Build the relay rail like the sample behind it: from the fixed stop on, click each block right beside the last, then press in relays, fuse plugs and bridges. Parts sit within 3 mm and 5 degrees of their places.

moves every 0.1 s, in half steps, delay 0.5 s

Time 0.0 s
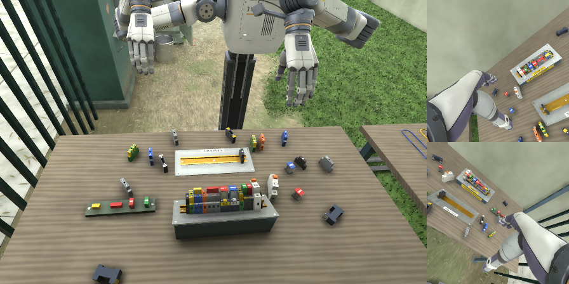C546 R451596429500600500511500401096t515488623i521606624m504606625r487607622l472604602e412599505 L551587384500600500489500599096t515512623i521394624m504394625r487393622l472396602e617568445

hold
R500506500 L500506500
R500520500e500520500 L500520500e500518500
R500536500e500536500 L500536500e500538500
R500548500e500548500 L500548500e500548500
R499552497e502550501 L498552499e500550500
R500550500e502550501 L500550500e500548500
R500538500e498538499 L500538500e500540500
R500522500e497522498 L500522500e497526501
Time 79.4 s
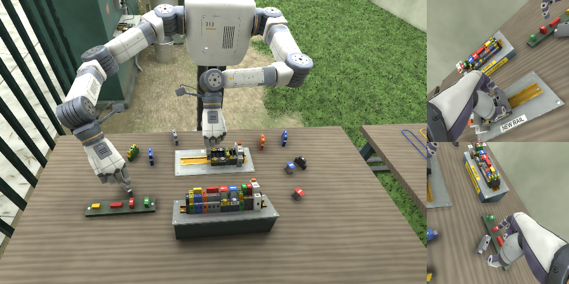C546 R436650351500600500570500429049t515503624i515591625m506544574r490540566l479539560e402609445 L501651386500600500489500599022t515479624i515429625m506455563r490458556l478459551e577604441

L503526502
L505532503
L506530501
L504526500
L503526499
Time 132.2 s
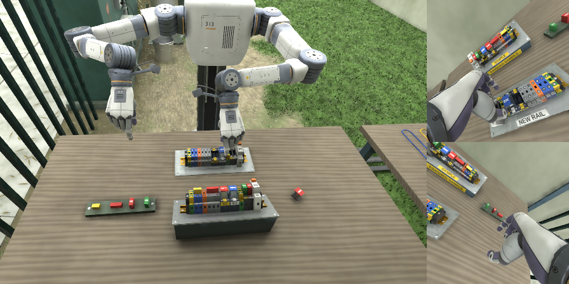C546 R439634387500600500506500400035t515512624i515581625m506544574r490540566l479539560e379601469 L523647382501600500477500597032t515485624i515421626m506457573r490459564l478461557e592599444

L616506433498474499500e508494502
L612508436498474499500
L605510439498476499500
L577520455500482500500
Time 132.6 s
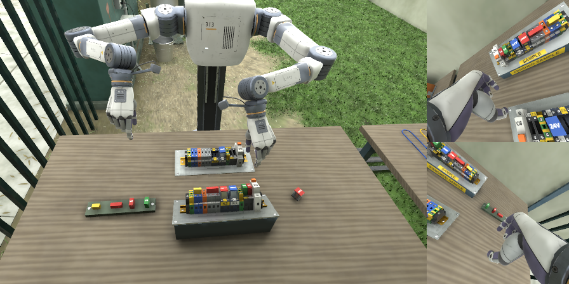C546 R439634387500600500506500400035t515512624i515581625m506544574r490540566l479539560e379602469 L544646370500600501462500592032t515485624i515421626m506456574r490459565l479461559e600599447

L549526471498488499500
L521518487498494499500
hold
hold
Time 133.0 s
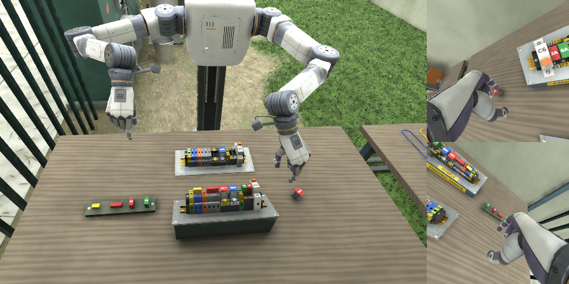C546 R439634387500600500506500400035t515512624i515581625m506544574r490540566l479539560e379602469 L568648356500600500445500584032t515485624i515421626m506456574r490460566l479461560e600599447

hold
L500502500
hold
hold
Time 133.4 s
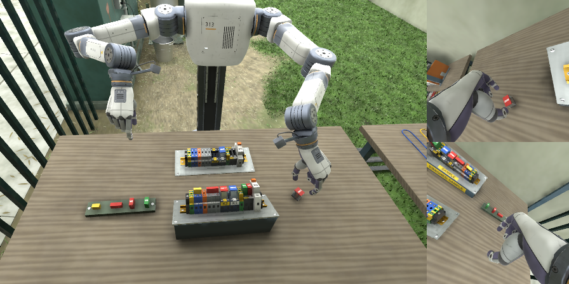C546 R439634387500600500506500400035t515512624i515581625m506544574r490540566l479539560e379602469 L578651351500600500439500579032t515485624i515421626m506456574r490460566l479461560e598600447

hold
L500518500t500495500i500505500
L501538498500498500500
L501548498i500505500
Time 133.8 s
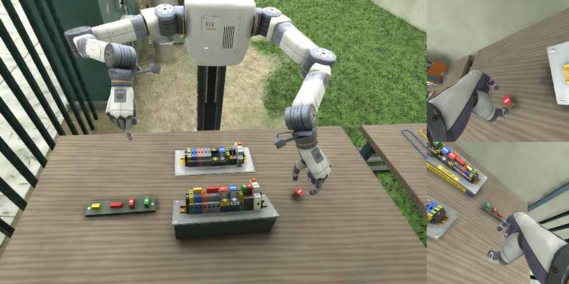C546 R439634387500600500506500400035t515512624i515581625m506544574r490540566l479539560e379602469 L578652351500600500439500579032t515485624i515421626m506456574r490460566l479461560e598601447

L498544499t500496500i500505500
L499534502t500496500i500506500
L500520500i500506500
L500510500t500496500i500506500
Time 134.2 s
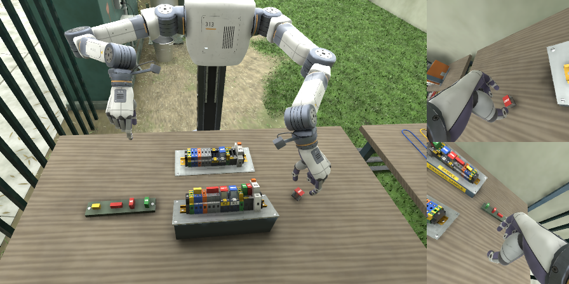C546 R439634387500600500506500400035t515512624i515581625m506544574r490540566l479539560e379602469 L578654351500600500439500579028t515483624i515424626m506456574r490460566l479461560e598602447

Lt499496500i500506500
L500500500t499496500i500506500
Lt499496500i500506500
Lt500496499i500505498
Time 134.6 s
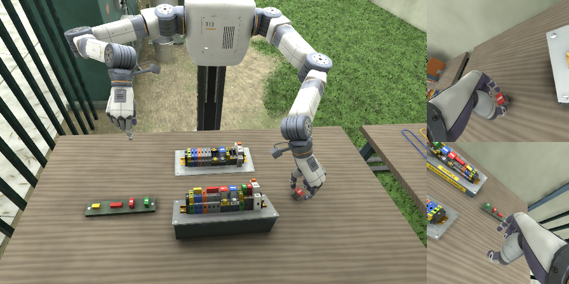C546 R439634387500600500506500400035t515512624i515581625m506544574r490540566l479539560e379602469 L578662351500600500438500579020t516478624i515430626m506457574r490460566l479461560e597606447

Lt501490498i501510497m500500498r500500498l500500498
R500502496t500504500i500496500 L497498501t502484495i503515494m500500497r500500497l500500497
R503512472501500498500t500505500i500495500 L481484509t502483495e503488499
R505522440501498494500t500503500i500497500 L458468520t502483496i503516495m500500497r500500497l501500497e506478501
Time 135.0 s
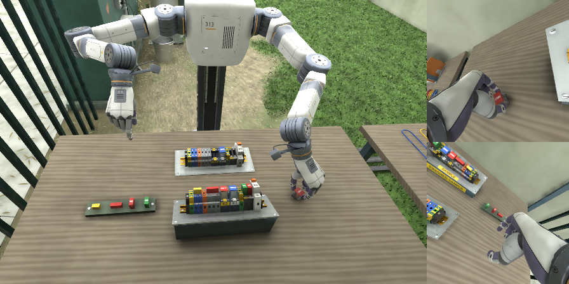C546 R439634387500600500506500400035t515512624i515581625m506544574r490540566l479539560e379602469 L578663351500600500438500579015t515475625i515435626m506457574r490460566l479461560e597606447

R508534407501496491500t500505500i500495500 L433456531500506500500m500500497r500500497
R509542385500496488500t500499500i500500501 L412454539502514501500m500500497l501499498
R511546374500496488500t500500501i500501500 L399452543502520501500m500500497r500500497l500500498
R512546373500494488500t500499500i500502500 L396456543500524500500e493478496
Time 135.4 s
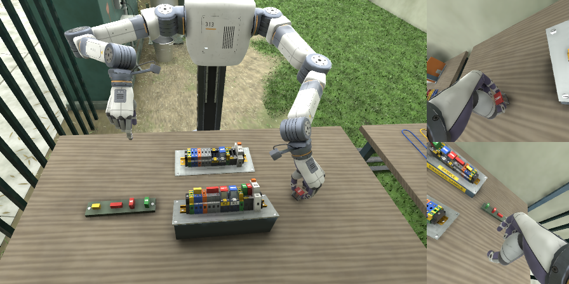C546 R439634386500600500506500400033t515514624i515579625m506544574r490540566l479539560e380602468 L577663351500600500438500579013t515474624i516437625m507456572r491460564l479461557e597606447

R512544377500494488500 L393456544500528500500m500500497r499500497l500500498e484474491
R510538388498496487500 L395458545502528501500
R508530412498498492500 L392458546502528501500m500500497r500499498l500499498
R505520440499500495500 L393458544500526500500
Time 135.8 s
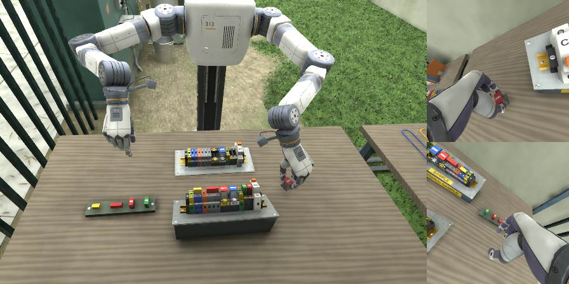C546 R441641366507600502508501400028t515517624i515576626m506544574r490540566l479539560e390608455 L562653358500600500444500583013t515474624i516437626m507456569r491460561l480460555e597601446

R504508470 L392458546500528500500
L395462545502528501500m500499498r499499499l500499499e457480486
R498498499497500501500 L400482548502526501500e462484489
L412510551500522500500
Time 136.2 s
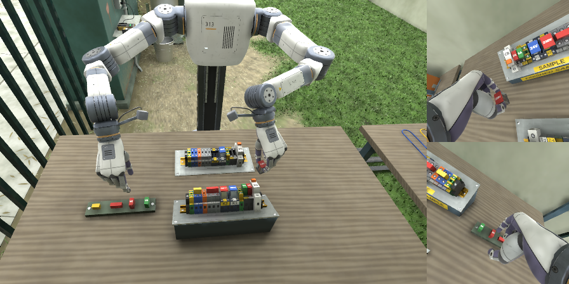C546 R443650342516599503512501401029t515517624i515577625m506544574r490540566l479539560e408611441 L540644367500600500460500592013t515474624i516437626m507456565r490460558l479460553e593597444

L443546546500514500500t503484496r500498499l500499500
L473568535500508500500
L492568525
L500548516
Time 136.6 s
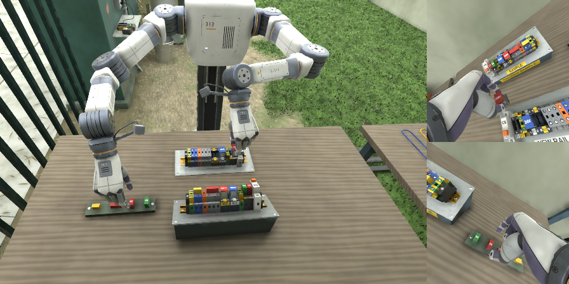C546 R444652337517598503512501401029t515517624i515577625m506544574r490540566l479539560e412611439 L518636376500600500479500598013t515474624i516437626m507456563r490459557l479459551e585593442

L500524507
L501508503
L500500500
hold
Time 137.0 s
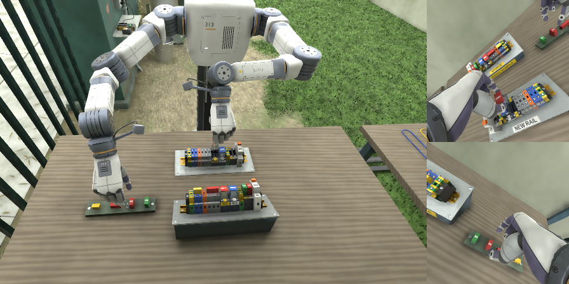C546 R444652336517598502512500401029t515517624i515577625m506544574r490540566l479539560e412611439 L507646385501600500489500599013t516474624i516437626m507455562r490457556l478458551e582600441

hold
L501504498
L502510497
L503512499
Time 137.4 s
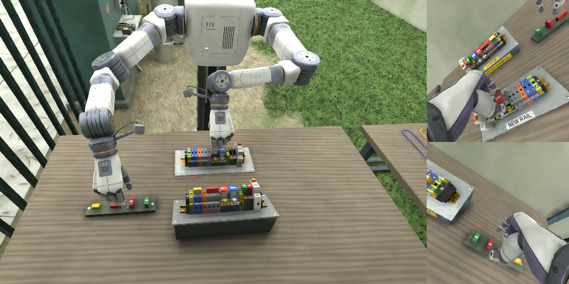C546 R444652336517598502512500401029t515517624i515577625m506544574r490540566l479539560e412611439 L507651387500600500489500599013t516474624i516437626m507455562r490457556l478458551e583602442

L503512499
L500514500
L500518500
L499514502
hold
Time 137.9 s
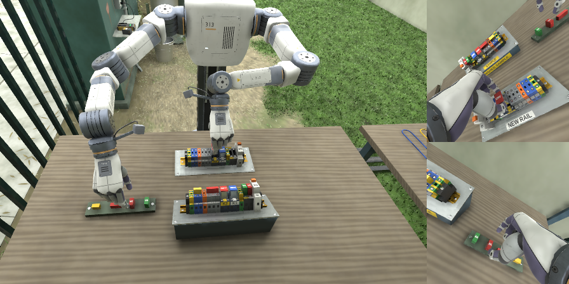C546 R444652336517598502512500401029t515517624i515577625m506544574r490540566l479539560e412611439 L508652386500600500489500599013t516474624i516437626m507455562r490457556l478458551e583603442

hold
hold
L500512500t502474491i504525490m500500501r500500501
L500518500t504462484i507536482e503502502
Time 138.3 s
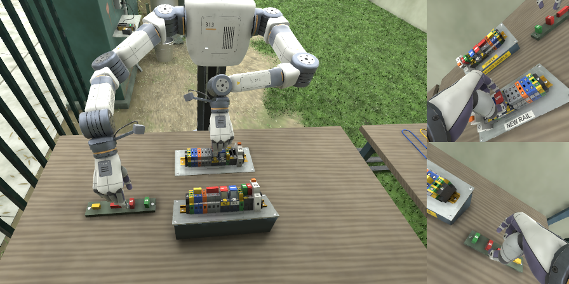C546 R444652336517598502512500401029t515517624i515577625m506544574r490540566l479539560e412611439 L508655386500600500489500599013t516474624i516437626m507455562r490457556l478458551e583604442

L500522500t504462483i504537480
L500526500t503462483r500500499
L503534499
L505542499t504462484
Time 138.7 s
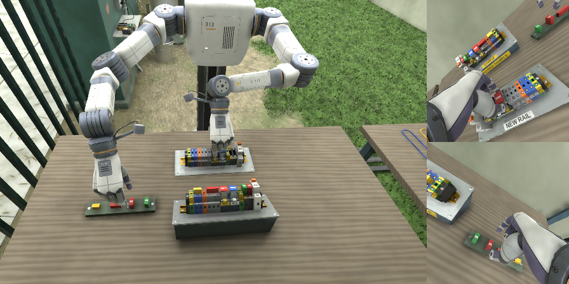C546 R444652337517598502512500401029t515517624i515577625m506544574r490540566l479539560e412611439 L508655386500600499489501599013t517474624i519437626m507455562r490457556l478458551e583604442

hold
hold
L504534498
hold
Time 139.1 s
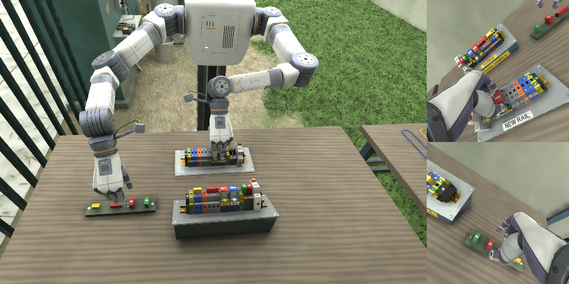C546 R444652337517598502512500401029t515517624i515577625m506544574r490540566l479539560e412611439 L507656387500600499489501599012t515473624i516438625m507455563r490457556l478458551e583605442

R500508496t500505500i500495500 L504532500t503471489i505529487
R500524496 L503520499t501490498i502510497
R500542496 L503508499503500499500t500501500i500499500
R499548497t500504500i500495500 L501504498t499503500i498497500
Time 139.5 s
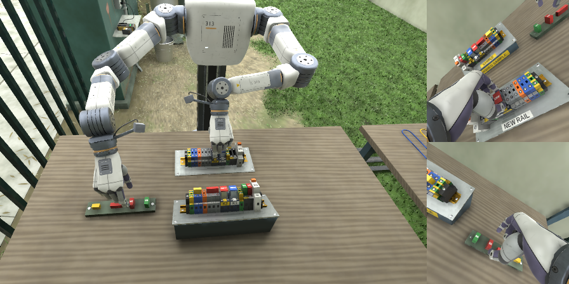C546 R444651337517598502512500401029t515517624i515577625m506544574r490540566l479539560e412611439 L507657387499600499489501599012t515473624i515438625m507455563r490457556l478458551e583605442

R500544500500502500500e500510500 L501500498t499505500i499496500
R500532500t500503500i500495500 Lt500509500i500488500m500500502r500500503l501502502
R499518502t500503500i500495500 L502494501t500509500i500490500m500501507r500501504l500501503
R500510500t500503500 Lt500504500m500502508r500502507l501502506
